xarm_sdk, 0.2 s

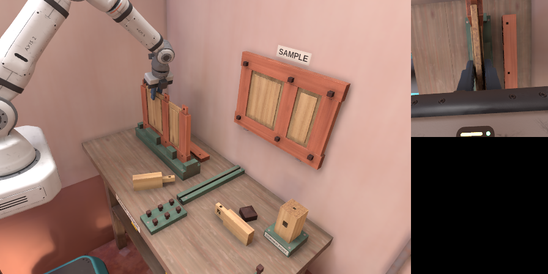R 616 174 1044, -1 37 -93, 100 5 1, 16. Base. Camera 148 -809 1503, 52 68 -52, 81 -58 5
arm.set_servo_cartesian([615.7, 173.6, 1043.7, 179.3, -21.6, 93.1])
arm.set_gripper_position(121)
base.move(0.0, 0.0, 0.0)

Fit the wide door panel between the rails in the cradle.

arm.set_servo_cartesian([615.8, 173.1, 1036.6, 179.3, -21.6, 93.2])
arm.set_gripper_position(0)
base.move(-0.1, 0.0, 0.0)
